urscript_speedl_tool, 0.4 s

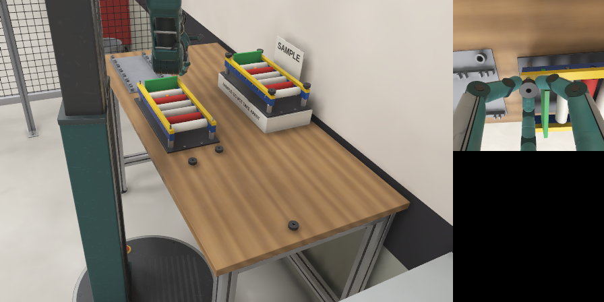R -143 650 1444, 0 100 0, -14 0 -99, 22, tips 0 -19 152, 17 10 152, -16 9 152. Base. Camera 756, 4 57 82, 100 -7 0

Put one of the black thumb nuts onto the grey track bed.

speedl(in_tool([0.000, -0.001, 0.015, 0.00, 0.00, 0.00]), a=5)
rq_move(242)
set_thumb([0.000, 0.000, 0.000])
set_index([0.000, 0.000, 0.000])
set_middle([-0.001, -0.003, 0.000])
set_base([0.000, 0.000, 0.000])
